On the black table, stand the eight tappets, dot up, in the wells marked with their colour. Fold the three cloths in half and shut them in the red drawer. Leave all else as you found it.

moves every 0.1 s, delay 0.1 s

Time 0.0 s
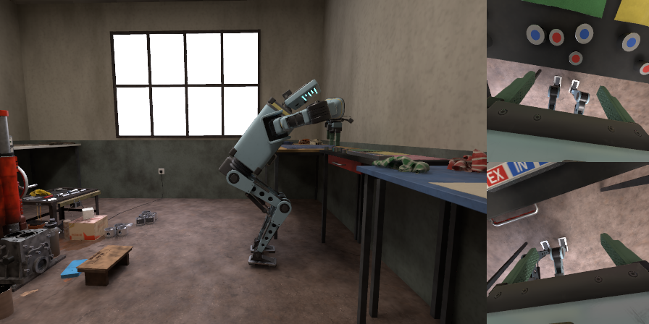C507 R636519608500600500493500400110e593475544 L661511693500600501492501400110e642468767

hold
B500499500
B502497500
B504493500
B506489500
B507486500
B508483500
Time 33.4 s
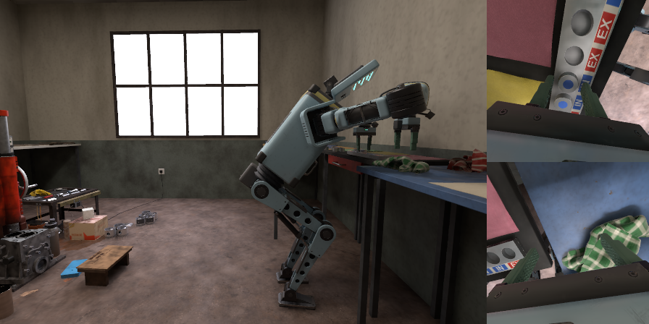C507 R676519511500600500492500400110e633475447 L678524604500600500400500504049e680481680

L500484523
L500492537e480498536
L500498544e474502543
L500499545e471505542
L500500545e469507539
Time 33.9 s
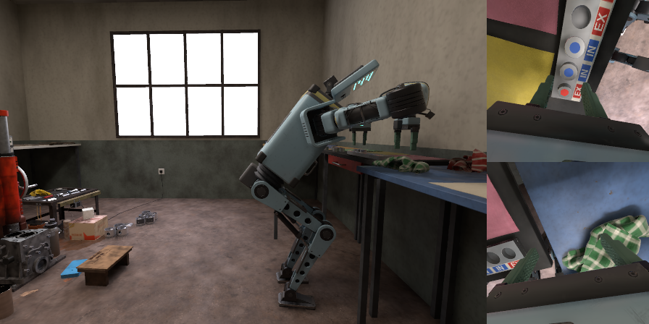C507 R676519511500600500492500400110e633475447 L678518620501600500400501504049e672479693

L500500545e466506537
L500500546
L500500546
L500500546
L500500545
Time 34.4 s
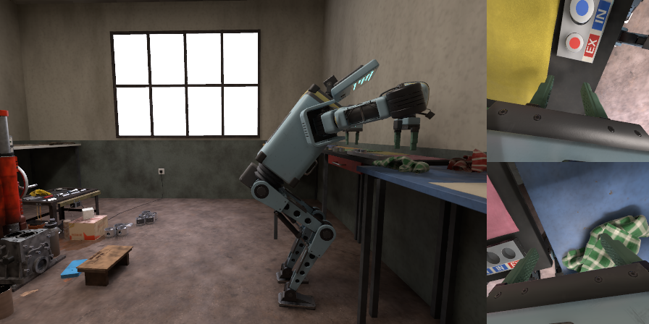C507 R676519511500600500492501400110e633475447 L677518645500600500400500504049e653483713

L500500545
L500500545
L500500546
L500500546501500500497
L500499546
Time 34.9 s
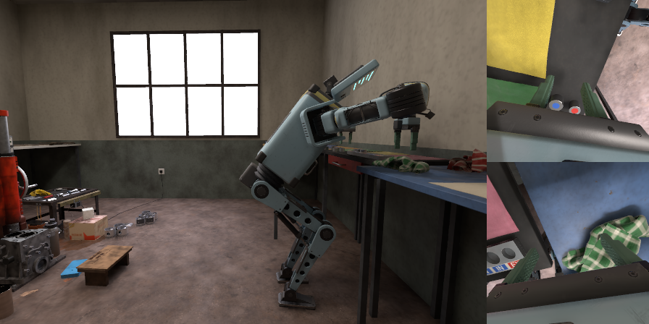C507 R676519511500600500492501400110e633475447 L677518670500600500400500504049e631486725

L500500545
L500500545
L500500544
L500502538e479503503
L500505530e484504502
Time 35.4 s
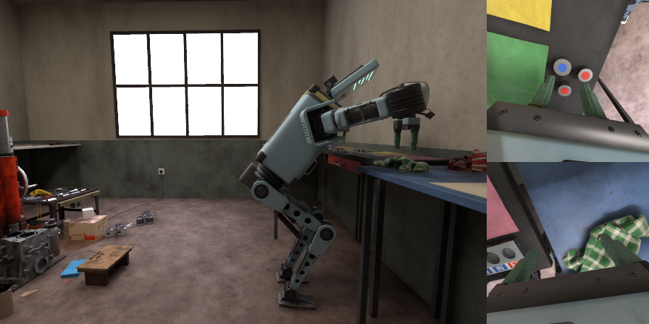C507 R676519511500600500492500400110e633475447 L677518694500600500400500504046e614487728

L500510518e489503502
L500515509e492502501
L500518503
L500518501
L500515500
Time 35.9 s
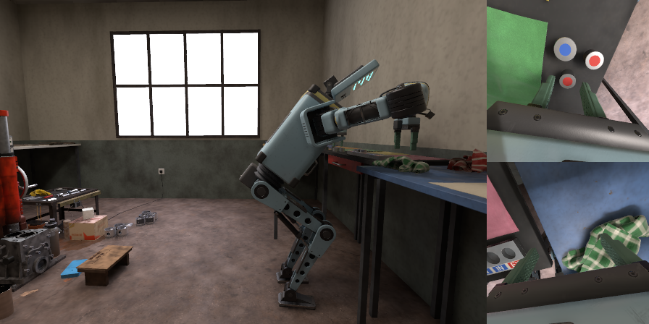C507 R676519511500600500492500400110e633476447 L677525701500600500400500504046e608488729

L500511500
hold
hold
hold
L500500500500500499496
hold
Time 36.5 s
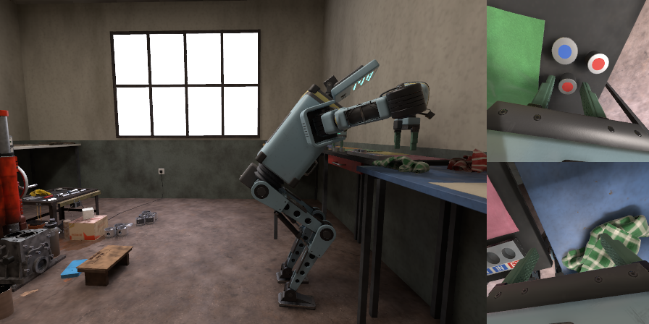C507 R676519511500600500492500400110e633476447 L677529701500600500400500504046e607488729

L500500500500500500496
L500500499500500500496
hold
L500500500500500500496
hold
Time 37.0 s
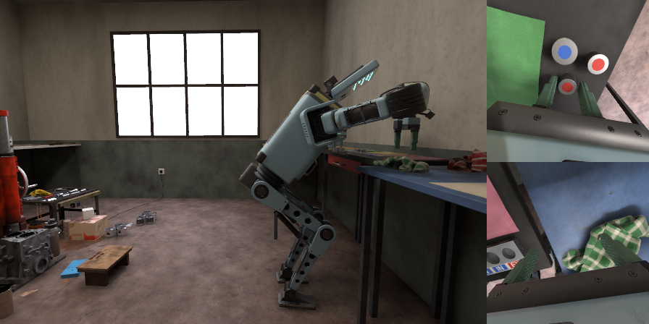C507 R676519511500600500492500400110e633476447 L677529701500600500400500504038e606488729

L500500500500500500496
hold
L500500500500500500496
hold
L500500500500500500496
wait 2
L500496500
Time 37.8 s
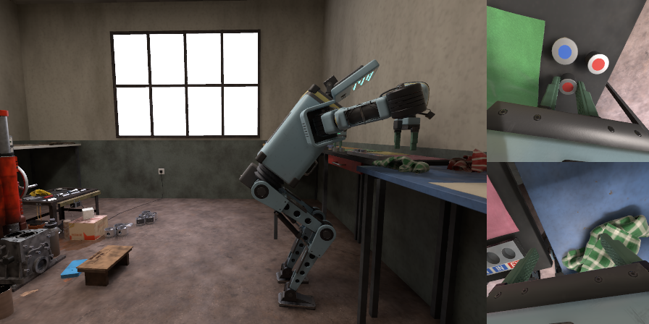C507 R676519511500600500492500400110e633476447 L677529701500600500400500504029e606488729

L500490500
L500481500
L500474498
L500473485
L500477471
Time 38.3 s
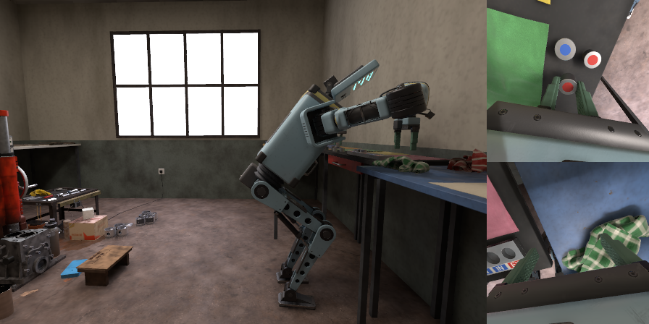C507 R676519511500600500492500400110e633476447 L677520700501600500400501503029e608488729

L500487460
L500496454
L500501452499500501500
L500501452
L500501452e536495491
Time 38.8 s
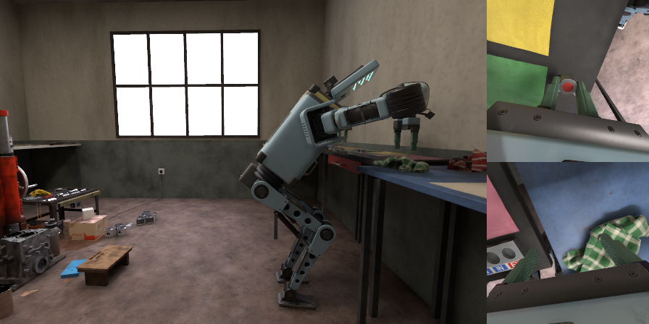C507 R676519511500600500492500400110e633476447 L677516677500600501400500504029e622487727

L500501452e538493488
L500501452e540492485
L500501453
L500500453
L500500453
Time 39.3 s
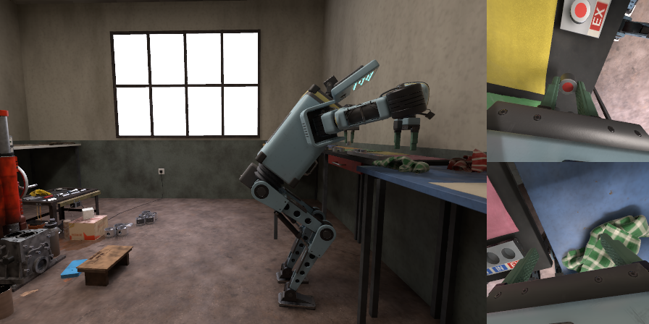C507 R676519511500600500492500400110e633476447 L677516651500600501400500504029e643483719

L500501452
L500501452
L500500452e537490463
L500500453e533489462
L499500453
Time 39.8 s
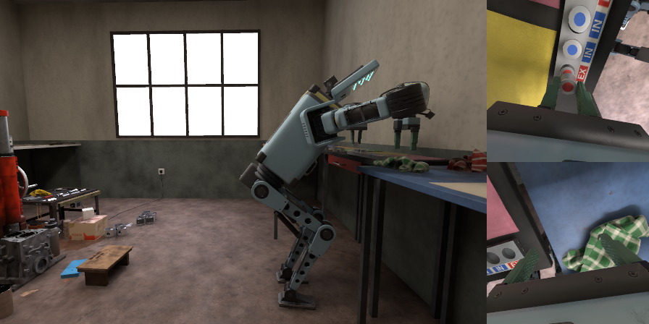C507 R676519511500600500492500400110e633476447 L677516625500600501400500504029e666480702

L499501453
L500501453
L500501455
L500500462
L500500469e510494471
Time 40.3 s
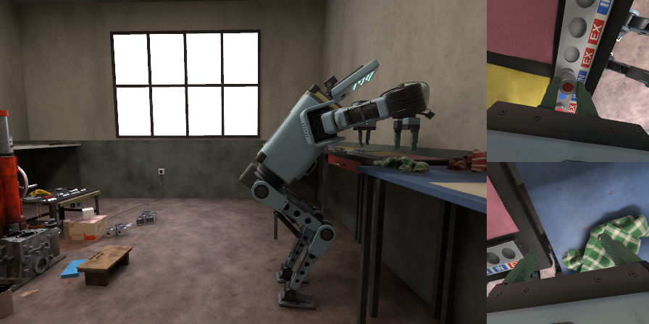C507 R676519511500600500492500400110e633476447 L677517601501600501400500504029e681477678

L500500479
L500500487
L500500494500500501500
hold
hold
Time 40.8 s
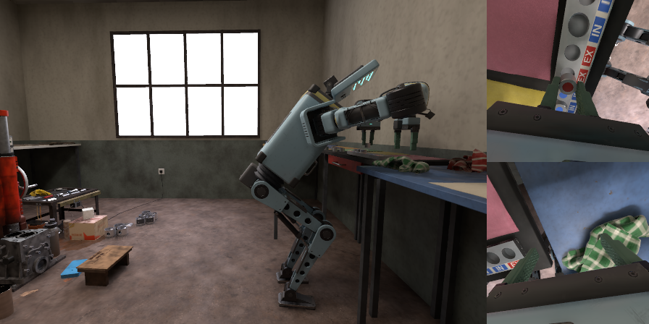C507 R676519511500600500492500400110e633475447 L677517592500600501400500503029e684475668

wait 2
L500503500
L501506501
L501510501
L501511501
L500511500
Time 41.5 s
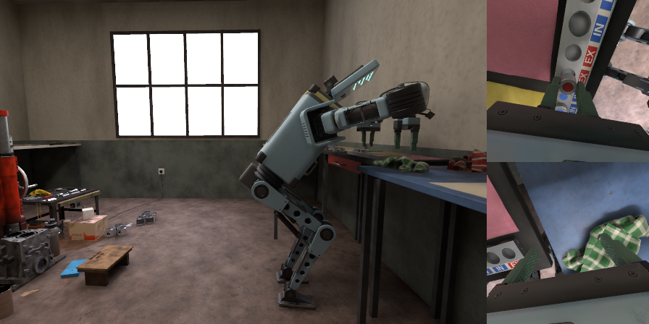C507 R676519511500600500492500400110e633475447 L677520592500600501400500504029e684477668

L500509500
L500507500
L500506500
L500506500
L500506500
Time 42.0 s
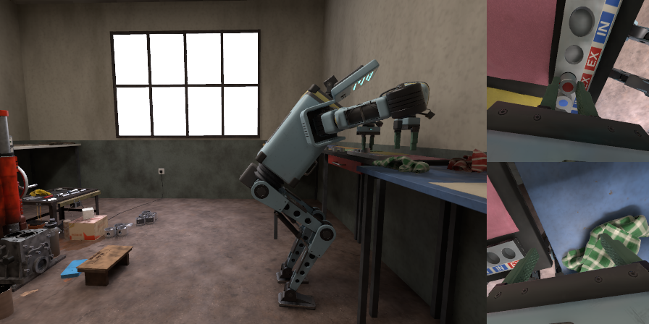C507 R676519511500600500492500400110e633475447 L677524592500600500400500504029e684479668

L500505500
L500504500
hold
hold
hold
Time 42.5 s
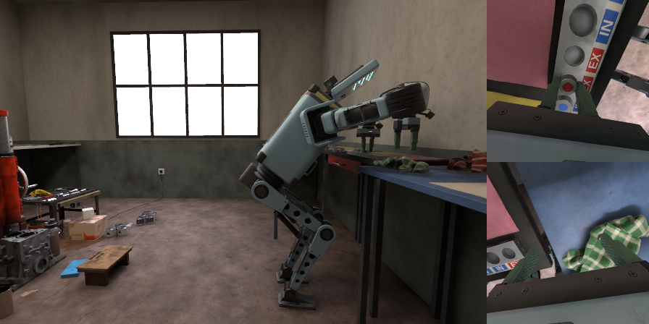C507 R676519511500600500492500400110e633475447 L677527592500600501400500504029e685481668

L500500500500500500515
hold
hold
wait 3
L500496500
L500491501
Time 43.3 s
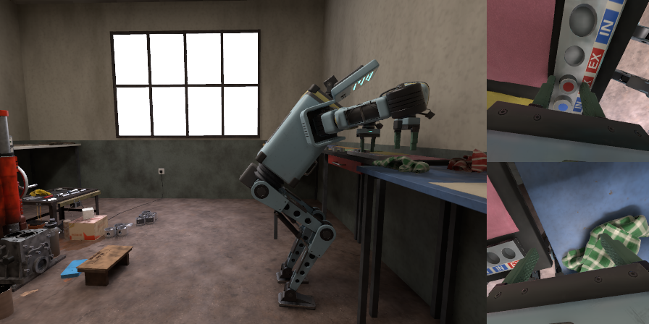C507 R676519511500600500492500400110e633475447 L677527593500600501400500504044e685481668

L500483503
L499479509500498500500
L498484523500494500500e491490523
L497492537500490500500e485494538
L496497545500488500500
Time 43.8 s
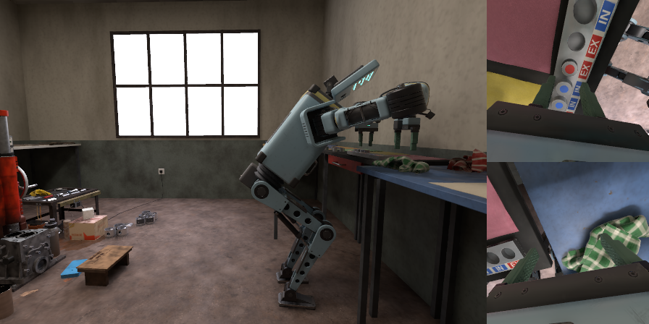C507 R676519511500600501492501400110e633476447 L677519602500600500400500495044e681476678

L496499547500488500500
L496500547500488500500
L496500546500489500500
L496500546501489500500e467503540
L496500545501489500500e464503538
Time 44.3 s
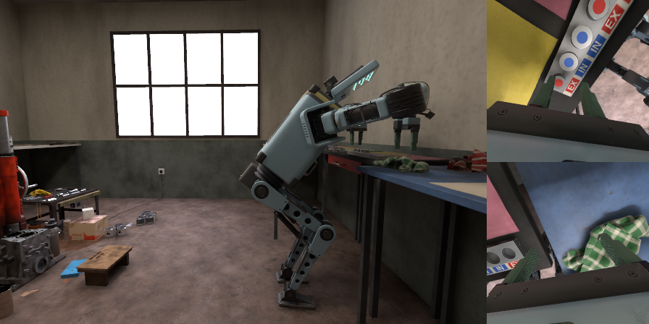C507 R676519511500600501492501400110e633476447 L674518627501600500404500473044e665479702

L496500545500488500500e460506537
L496500546500488501500e457507535
L496500547501489501500
L496500545501489500500
L496500546501488500500
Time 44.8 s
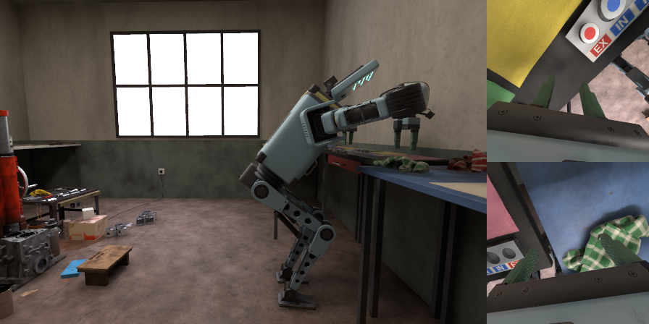C507 R676519511500600500492501400110e633476447 L672518650500600500411500455044e646482717

L496500547500488500500
L496500547500488500500
L496500546501488500500
L496500545501489500500
L496500542501490500503
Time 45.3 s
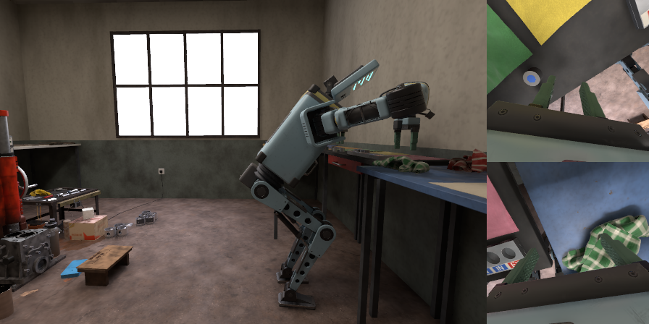C507 R676519511500600500492501400110e633476447 L670518675500600500423500436044e621486727

L497501536500491500500
L498503529500492500500
L499506517
L499507506
L500505501
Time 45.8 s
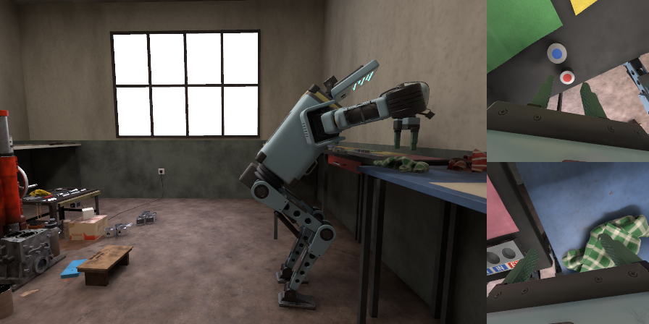C507 R676519511500600500492500400110e633476447 L668520690500600500432500427047e606488729

hold
hold
hold
L500502499e501503501
L500506499e500504500
L500510499
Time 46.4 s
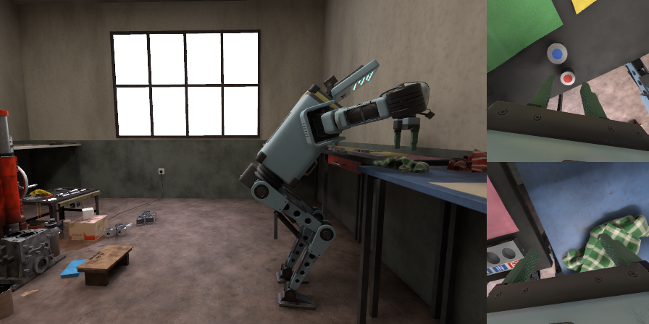C507 R676519511500600500492500400110e633475447 L668521690500600500432500427047e606488729

L500512500
L500513500
L500512500
L501509500
L500507500
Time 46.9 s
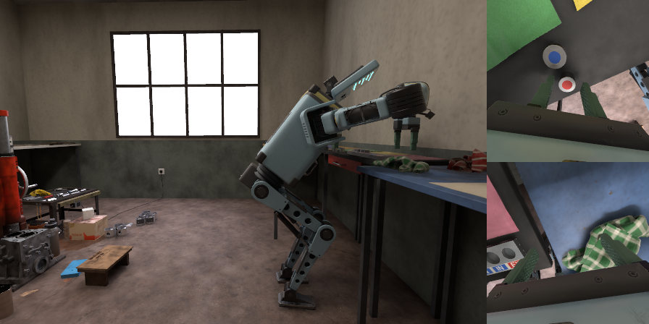C507 R676519511500600500492500400110e633476447 L668527689500600500432500427047e604489729

hold
L500501500
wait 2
L500500500500500500496
hold
L500500500500500500496
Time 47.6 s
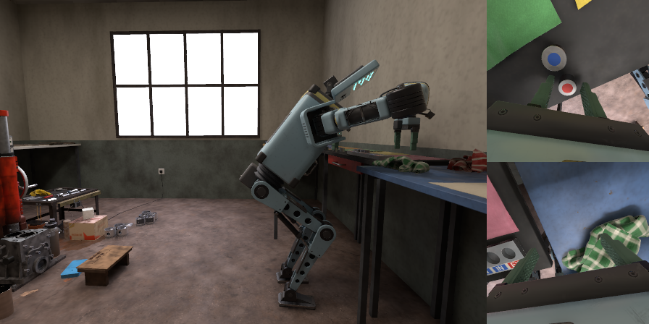C507 R676519511500600500492500400110e633476447 L668529689500600500432500427046e604489729

L500500500500500500496
hold
L500500500500500500496
hold
L500500500500500500496
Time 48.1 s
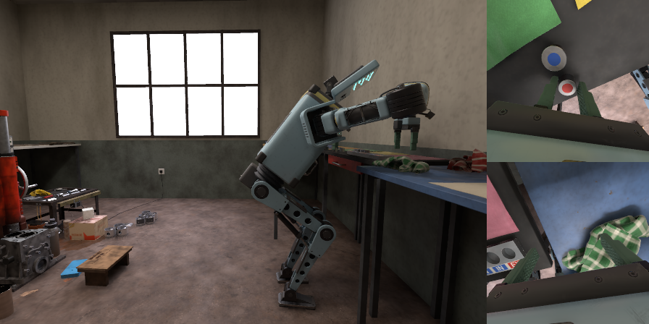C507 R676519511500600500492500400110e633476447 L668529689500600500432500427035e604489729

hold
L500500500500500500496
hold
L500500500500500500496
hold
L500500500500500500496
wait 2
L500495500
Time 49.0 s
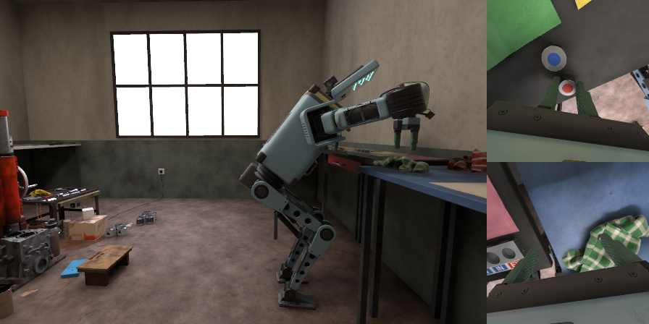C507 R676519511500600500492500400110e633476447 L668529689500600500432500427029e604489729

L500490500
L500481500
L500474497
L501473485500503500500
L502477471500507500500
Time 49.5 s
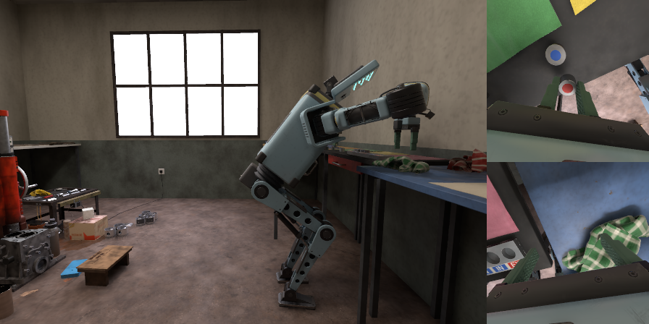C507 R676519511500600500492500400110e633476447 L668520688500600500431500427029e606488729

L503487460500509500500
L504496454500510500500
L504501452500511500500
Re499500500 L504502452500511500500e544491487
L504501452499510500500e545490484
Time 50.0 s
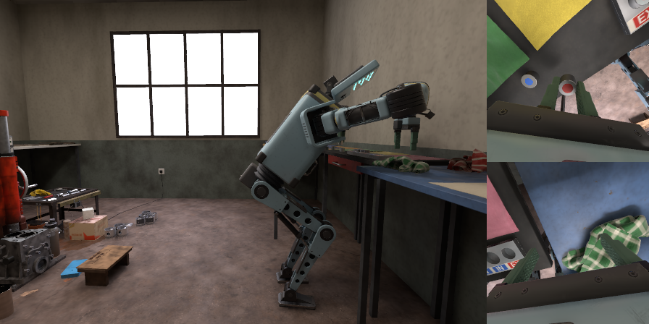C507 R676519511500600500492500400110e633476447 L670516665500600501419501441029e626486726

L503500453499510500500e547490480
L503501453500511501500e548492476
L504501452500511500500e547490472
L504500452499511500500e544491468
L503500453499511500500e541492465
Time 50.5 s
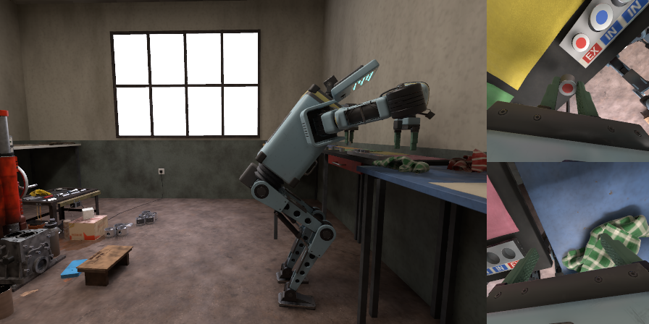C507 R676519511500600500492500400110e633476447 L672516640500600501409501458029e652480714

L503501453499511500500e539492460
L504501453499510500500
L504500452500510500500
L503500453500511500500
L503501453499511500500
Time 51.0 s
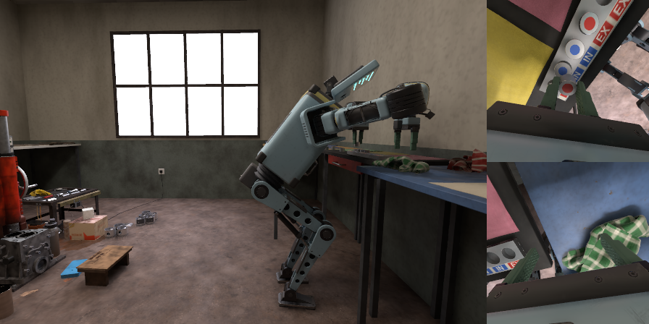C507 R676519511500600500492500400110e633476447 L674516614500600501403500477029e673476692

L504501453499511500500
L504501454500510500500e517493453
L503500456500510500500
L502500462499509499500
L502501469499507499500
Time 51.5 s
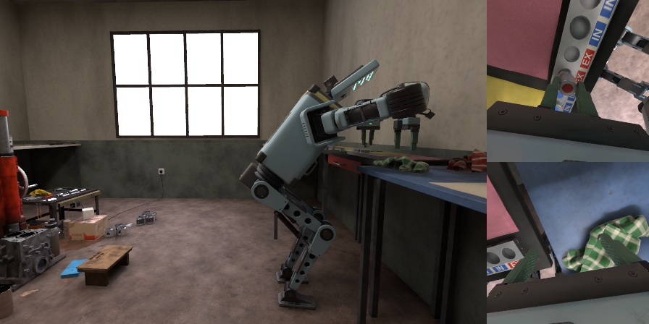C507 R676519511500600500492500400110e633476447 L676517589500600501400500497029e684474667

L502500479499505500500
L501500487
L501500494500501500500
hold
L500499500
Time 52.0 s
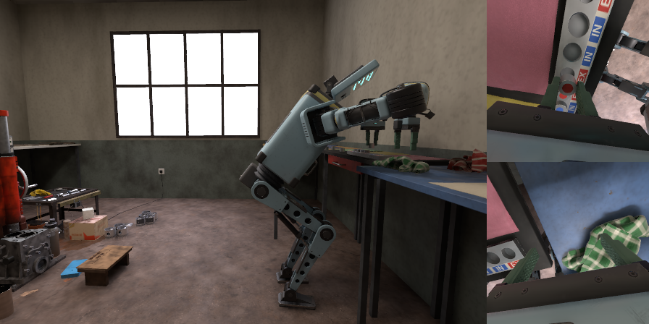C507 R676519511500600500492500400110e633476447 L677517581500600500400500504029e686475656

hold
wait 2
L500504500
L501509500
L501512500
L500512500
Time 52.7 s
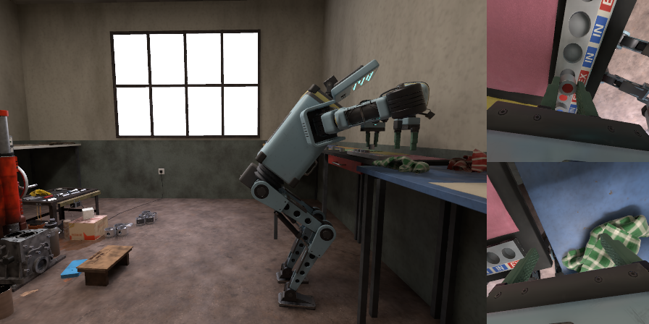C507 R676519511500600500492500400110e633476447 L677520581500600500400500503029e686476656

L500511500
L500509500
L500508500
L500507500
L500506500
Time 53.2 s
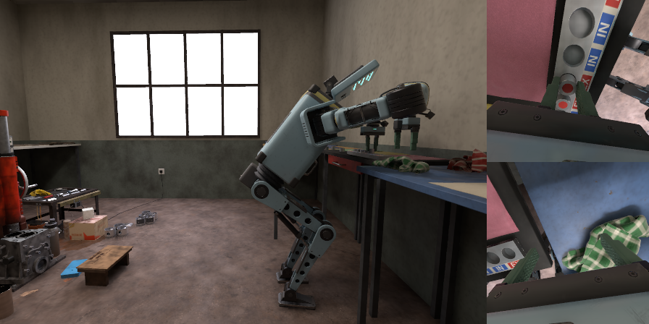C507 R676519511500600500492500400110e633476447 L677525581500600500400500503029e687479656

L500505500
L500503500
hold
hold
L500500500500500500515
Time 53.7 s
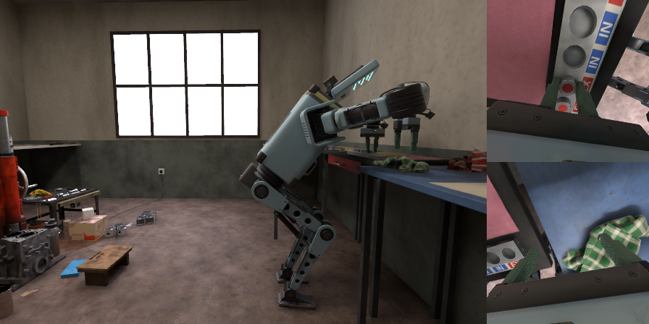C507 R676519511500600500492500400110e633476447 L677527581500600500400500503029e687480656

hold
hold
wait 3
L500496500
L500491501
L500484504
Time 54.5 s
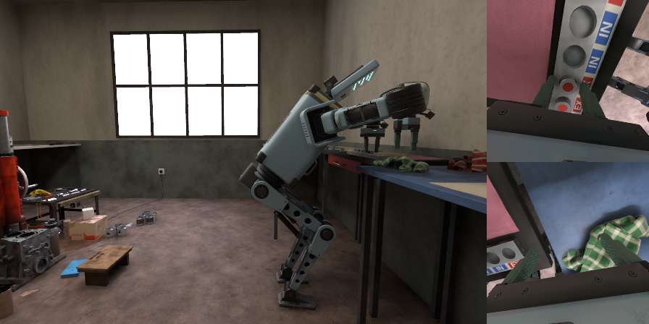C507 R676519511500600500492500400110e633476447 L677526581500600500400500503044e687479657

L501479509e497487510
L501483523e494488523
L501492536
L501498543
L502500545500500500503
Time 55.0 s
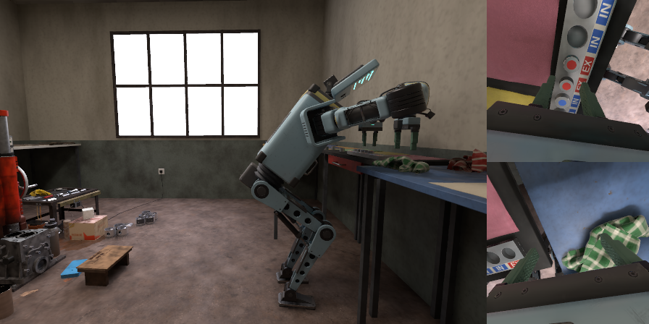C507 R676519511500600500492501400110e633475447 L678518592500600500400500503044e683476671

L502500546
L501500546
L501500545
L502500545e474504540
L502500544e471502539
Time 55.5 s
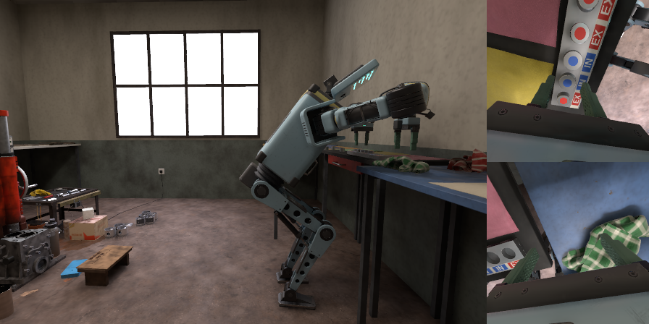C507 R676519511500600501492501400110e633475447 L678518617500600500400500503047e671480695

L502500544
L502499545
L501500546
L501500546
L502500545501500499503
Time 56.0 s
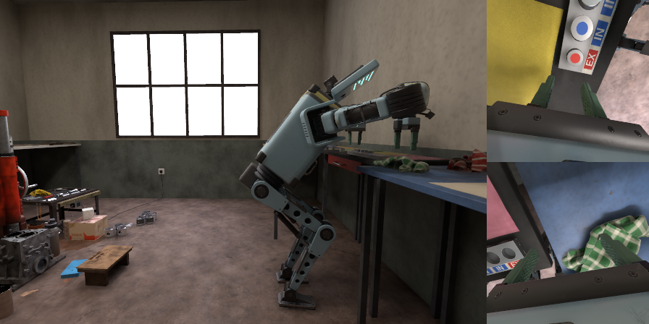C507 R676519511500600501492501400110e633476447 L679518639500600500400500503047e656483711

L502500545
L502500546
L502500546
L501500545
L501500544
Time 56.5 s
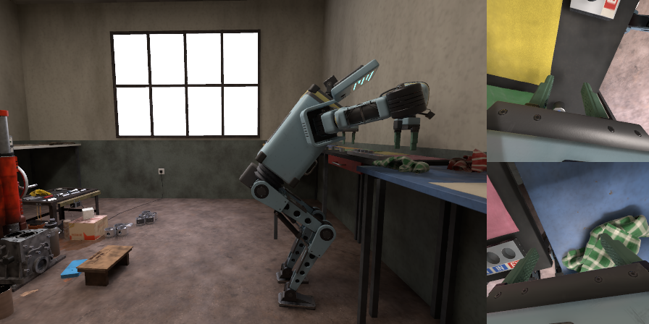C507 R676519511500600500492501400110e633476447 L680518666500600500400500504050e631486724

L502500543
L502502538
L501505530
L501510519
L500515509
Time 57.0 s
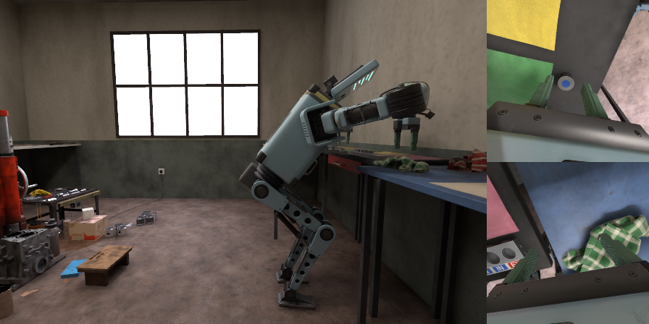C507 R676519511500600500492500400110e633476447 L680519685500600500400500504050e620487727

L500518503
L500518501
L500515500
L500510500
L500505500
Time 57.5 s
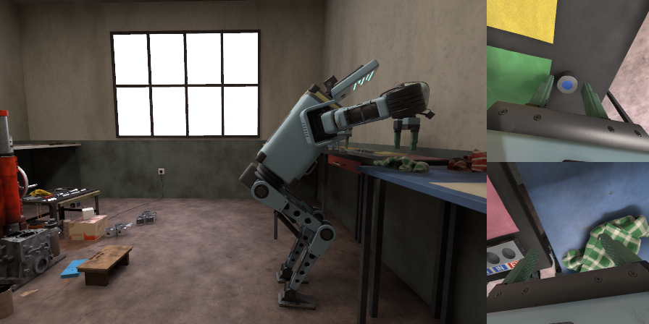C507 R676519511500600500492500400110e633476447 L680528688500600500400500504050e616488728

hold
hold
L500500499500500500496
hold
hold
L500500500500500500496
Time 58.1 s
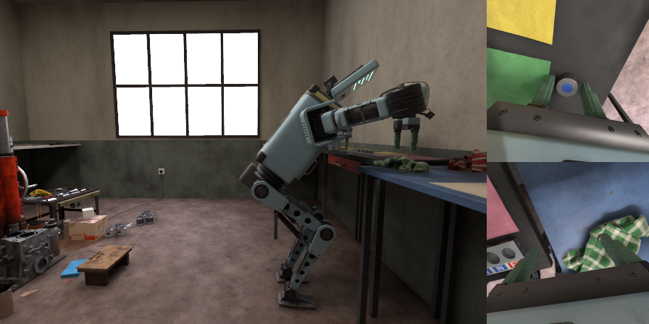C507 R676519511500600500492500400110e633475447 L680529688500600500400500504046e616488728

hold
L500500500500500500496
hold
L500500500500500500496
hold
